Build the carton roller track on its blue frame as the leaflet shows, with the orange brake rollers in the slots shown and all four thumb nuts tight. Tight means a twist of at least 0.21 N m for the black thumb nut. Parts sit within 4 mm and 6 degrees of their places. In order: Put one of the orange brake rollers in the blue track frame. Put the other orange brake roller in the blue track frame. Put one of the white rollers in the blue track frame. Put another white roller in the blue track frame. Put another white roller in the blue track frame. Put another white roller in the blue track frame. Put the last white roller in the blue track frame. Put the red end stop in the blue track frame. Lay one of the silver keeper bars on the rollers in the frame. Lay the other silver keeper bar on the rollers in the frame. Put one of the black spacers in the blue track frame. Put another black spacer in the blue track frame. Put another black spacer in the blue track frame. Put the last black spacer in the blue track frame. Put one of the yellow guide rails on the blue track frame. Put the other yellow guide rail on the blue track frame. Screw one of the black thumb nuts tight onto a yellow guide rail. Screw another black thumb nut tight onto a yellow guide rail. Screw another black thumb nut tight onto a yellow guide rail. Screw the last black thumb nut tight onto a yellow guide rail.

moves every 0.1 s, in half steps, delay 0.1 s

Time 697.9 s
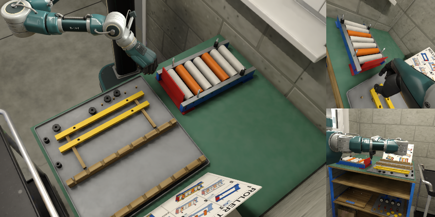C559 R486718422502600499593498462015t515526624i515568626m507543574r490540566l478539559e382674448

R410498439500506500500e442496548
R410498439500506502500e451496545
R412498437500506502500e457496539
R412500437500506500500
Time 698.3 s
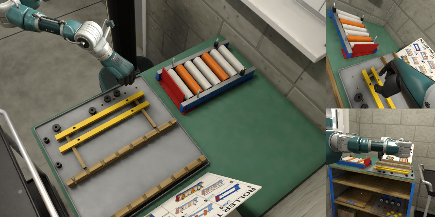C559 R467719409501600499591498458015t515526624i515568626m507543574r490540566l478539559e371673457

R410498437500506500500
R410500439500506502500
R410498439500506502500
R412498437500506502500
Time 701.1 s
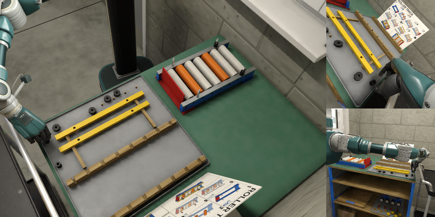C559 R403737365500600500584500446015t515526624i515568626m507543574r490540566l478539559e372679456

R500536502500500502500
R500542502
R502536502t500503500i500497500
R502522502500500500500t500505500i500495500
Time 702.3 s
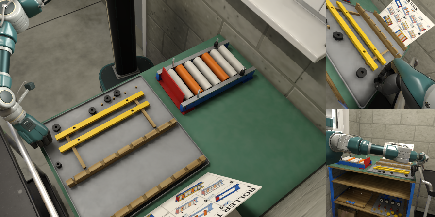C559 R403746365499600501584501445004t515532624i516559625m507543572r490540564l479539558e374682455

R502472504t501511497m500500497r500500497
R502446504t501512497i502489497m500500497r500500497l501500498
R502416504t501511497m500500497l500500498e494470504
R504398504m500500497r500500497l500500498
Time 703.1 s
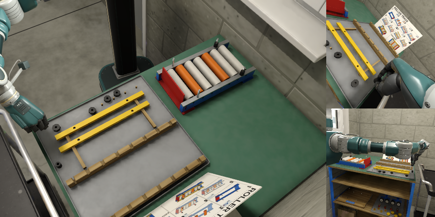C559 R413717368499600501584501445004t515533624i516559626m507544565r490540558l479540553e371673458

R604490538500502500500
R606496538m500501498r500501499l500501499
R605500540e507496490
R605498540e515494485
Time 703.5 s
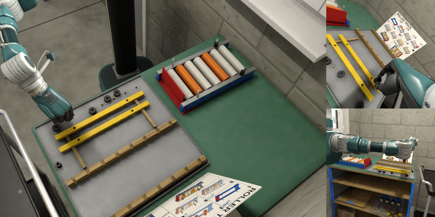C559 R435716375499600500583501444004t515533624i516559626m507545563r490541557l478541552e371673457

R605498540m500501499r499501499l500501499e520496479
R606498538e526500476
R606498538e532496472
R606498538
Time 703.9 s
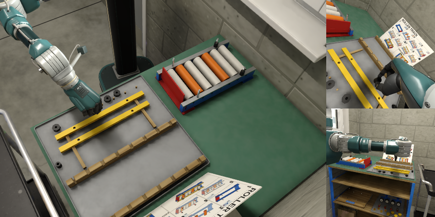C559 R455716382499600500583501444005t515533624i516559626m507545563r490542556l478542551e377672452

R606498538500502500500
R605498540
R605498540
R604498538e557494464
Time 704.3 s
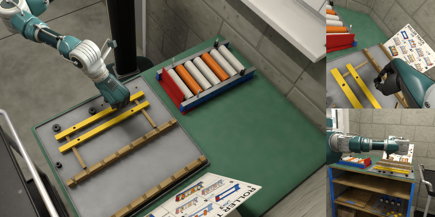C559 R480716390499600500583501444005t515533624i516559626m507545563r490542556l478542551e387671444

R604500538e563490464
R604498538498500498500e565494467
R605498540e573498467
R606498538e578494470
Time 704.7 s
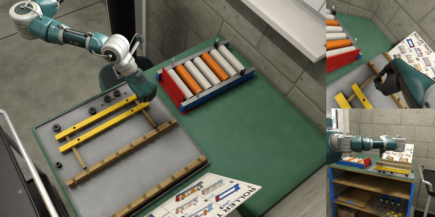C559 R500716396500600500583500444005t515533624i516559626m507545563r490542556l478542551e401670437

R606502538500502500500e586494472
R604498538t502511497r500501499e590496476
R604496538e588494482
R603498540
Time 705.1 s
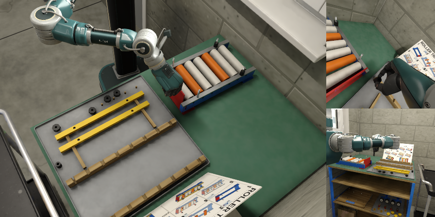C559 R525716404500600500582500443005t516533624i516559626m507545562r490543556l478542551e420668431

R604500538
R600502535
R578508530
R553512522
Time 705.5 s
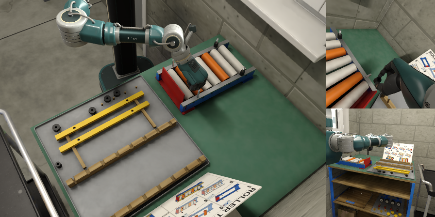C559 R544717411500600500582500443005t516533624i516559626m507545562r490543556l478542551e438668430

R525508512
hold
hold
hold
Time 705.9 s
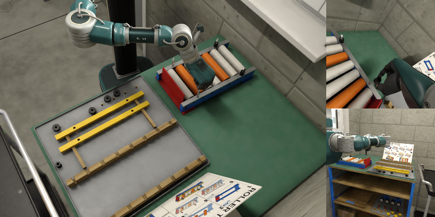C559 R545718411500600500582500443005t516533624i516559626m507545562r490543556l478542551e441669430

hold
R500500502500502500500
hold
R500500502
hold
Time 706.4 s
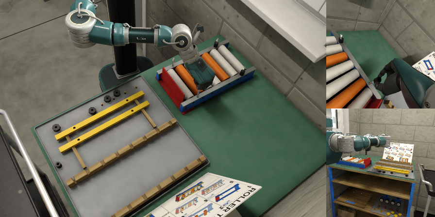C559 R545718411500600500582500442005t516533624i516559626m507545562r490543556l478542551e441669430

hold
R500502502498500498500
R500504500494500496500e490502499
R498506500494500494500e488500499
R500506502
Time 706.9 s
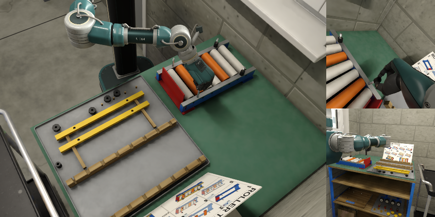C559 R545719411503600497582496442005t516533624i516559626m507545562r490543556l478542551e440669430

R500508502
R502510502
R502512502
R502510504
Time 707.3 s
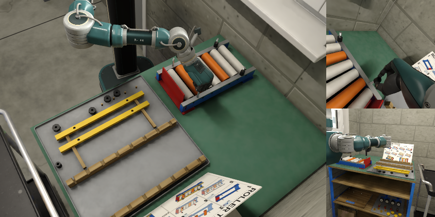C559 R545721410504600497582495442005t516533624i516559626m507545562r490543556l478542551e440670430

R500506504
hold
R500500502
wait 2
R502512502
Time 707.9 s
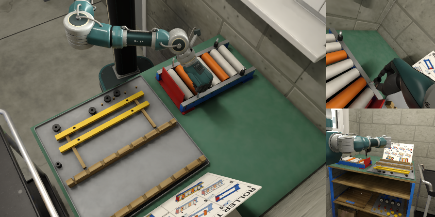C559 R545722411504600497582495442005t516533624i516559626m507545562r490543556l478542551e439671430

R502526502
R502534502
R502534502
R500532502
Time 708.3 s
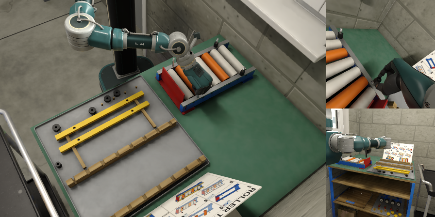C559 R545728410504600497582495442005t516532624i516559626m507545562r490543556l478542551e440675430

R500528502t501508498i501492498
R500516502500502500500t500503499i500497499
Rt500499500i500501500
Rt500499500i500501500
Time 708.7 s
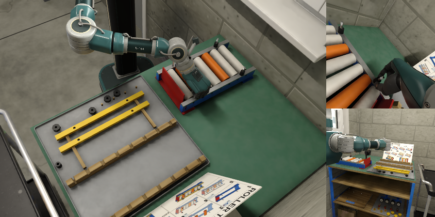C559 R545733410504600497581496442006t516532624i516560626m507545562r490543556l478542551e440677430

R502498504500498500500t500498500i500502500
Rt500498500i500502500
Rt500494500i500507500m500500502r500499501l500499501
Rt499496500i499506500r500499502l501497503
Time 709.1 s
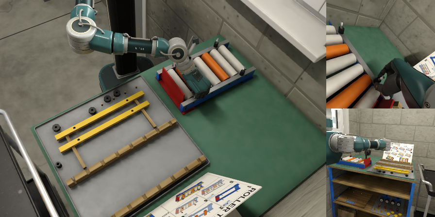C559 R545732411504600498582496442011t516528624i516563626m507545563r490543556l478542551e440677430

Rm500499505r500500505l501498505
Rm499500506r500499504l501499503
R500496502m499498507r500499507l500501504
R500474502m500499506l500499504
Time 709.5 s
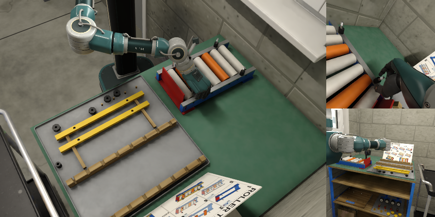C559 R545732411504600498582496442016t515526624i515568626m506545568r490541560l478540555e440677430

R494448500m500499504r500499505l501499504
R471434486500502500500r500500502
R442436472500506502500m500500502r500500501e452460498
R419460458500510502500
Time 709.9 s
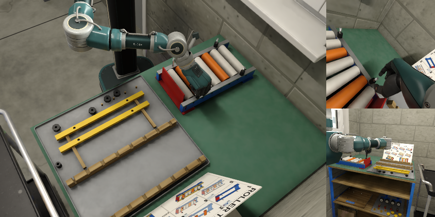C559 R541722408504600498581496441015t515526624i515568626m506543573r490540566l479539559e434670430

R409484451500512500500
R404500447502514500500
R404498447502514502500e425502511
R403498449502512502500e431498513
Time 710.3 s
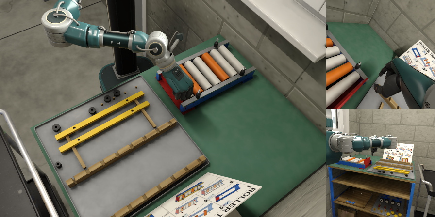C559 R518719396503600498574497433015t515526624i515568626m507543574r490540566l479539559e417670432

R405498449500512502500e431496517
R404500447500512502500
R404500447500512500500
R404500447502514500500
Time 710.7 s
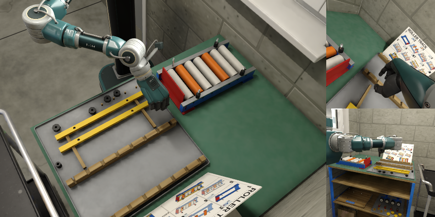C559 R500718386502600498569497428015t515526624i515568626m507543574r490540566l479539559e403670436

R404498447502514502500
R404498447500512502500e452500523
R403500449500512502500e458498521
R403500449500512500500e462502519
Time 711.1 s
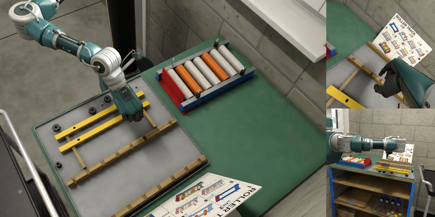C559 R479718374501600499562498421015t515526624i515568626m507543574r490540566l479539559e392670441

R403500449502512500500e471504518
R404498447502512502500
R404496447500514502500
R404496447500514502500
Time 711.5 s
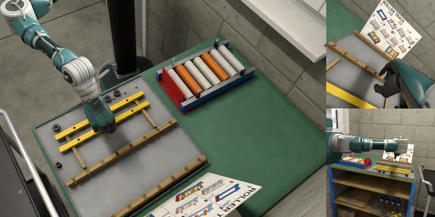C559 R458719363501600500555500416015t515526624i515568626m507543574r490541566l479539559e387671444

R403500449500512502500
R405500449500512500500
R403500449500514500500e502502500
R403504449500514502500e510500495
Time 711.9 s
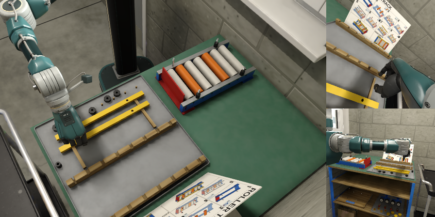C559 R437719351501600501546501411015t515526624i515568626m507543574r490541566l479539559e385672445

R411516451500514502500e517504485
R435550463500510502500
R460576477
R481576491
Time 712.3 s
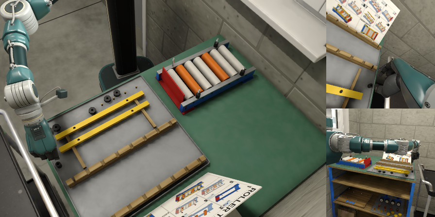C559 R419729342499600502539502408015t515526624i515568626m507543574r490541566l479539559e389676443

R494558500
R500530504
R502508504
hold
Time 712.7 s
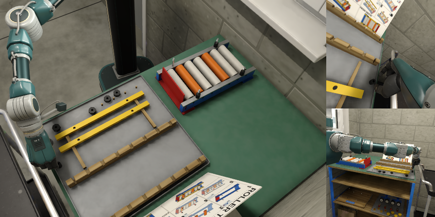C559 R418737341499600501539501408015t515526624i515568626m507543574r490541566l479539559e389679443

hold
R502498504
R502502504
R504516504498500500500
R504532504
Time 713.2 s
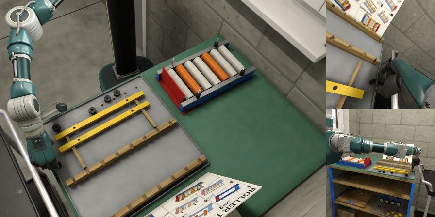C559 R418739341499600500539501408015t515526624i515568626m507543574r490541566l479539559e389680443

R504540504
R502536504t500503500i500495500
R504522504t499505500i500493500
Rt500505500
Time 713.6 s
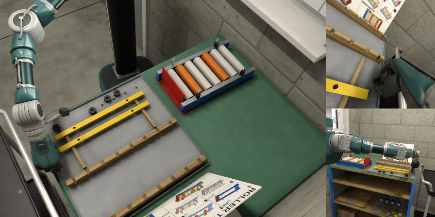C559 R419746341500600500539501408009t515529624i515563626m507543574r490541566l479539559e390683443

R502500504498502500500t500504500i501494500
Rt500504500
R500498504500502500500t500504500
R502498504t500503499i500495498
